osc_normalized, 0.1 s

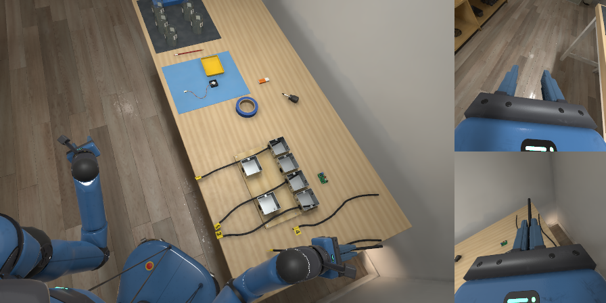R 507 -465 322, 61 -68 -42, -78 -59 -18, 7. L 378 506 162, 35 74 -57, 91 -42 0, 48. Base. Camera 278 -146 1048, 38 17 -91, 51 -86 6

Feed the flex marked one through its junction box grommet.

[-0.005, 0.006, 0.017, 0.001, -0.008, 0.000, 1.00, 0.000, 0.000, 0.000, 0.000, 0.000, 0.000, -0.03, 0.000, 0.000, 0.000]
